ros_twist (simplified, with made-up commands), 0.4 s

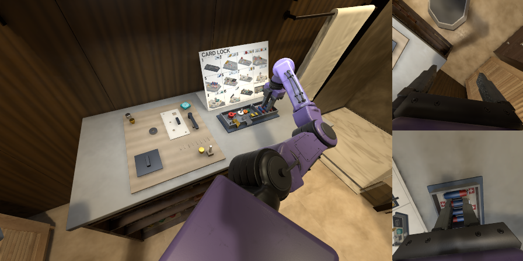R 161 -780 40, 0 -1 -100, -86 51 0, 26. L 407 194 228, 0 0 -100, 0 100 0, 94. Base. Head -53 49. Camera 96 -57 550, 39 -52 -76, -80 -60 0

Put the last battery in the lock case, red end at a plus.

right_twist: {linear: {x: 0.017, y: 0.019, z: 0.073}, angular: {x: 0.01, y: 0.00, z: -0.10}}
right_gripper: {position: 0.026}
left_twist: {linear: {x: 0.000, y: 0.000, z: 0.000}, angular: {x: 0.00, y: 0.00, z: 0.00}}
left_gripper: {position: 0.094}
cmd_vel: {linear: {x: 0.000, y: 0.000}, angular: {z: 0.000}}
head: {pan: 0.00, tilt: 0.00}
